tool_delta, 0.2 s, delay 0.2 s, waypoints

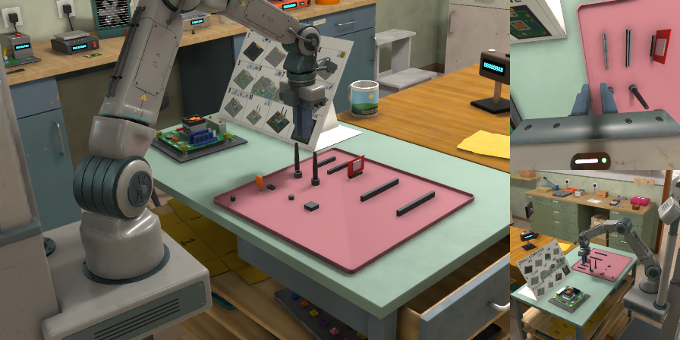R 85 530 1383, 0 100 0, 63 1 -78, 17. Base. Camera 626, -2 41 91, 100 6 0

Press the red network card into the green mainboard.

R541606508499500497500 B500500500
